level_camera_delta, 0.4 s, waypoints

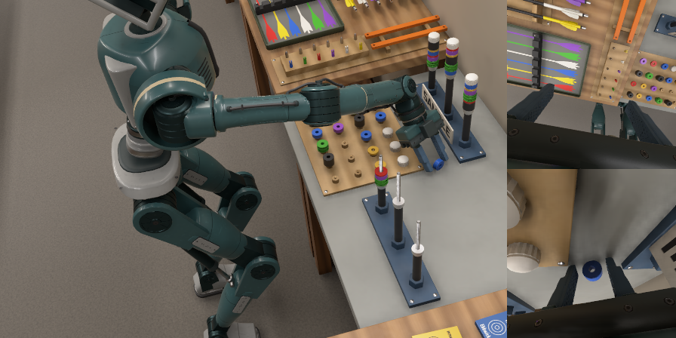R 269 1251 1157, 36 81 -46, 81 -2 59, 44. L 27 873 1670, 0 100 0, 21 0 -98, 110. Base. Camera 2049, -11 72 69, 99 16 0

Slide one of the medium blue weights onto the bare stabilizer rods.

R500500500500500501473 L500500500
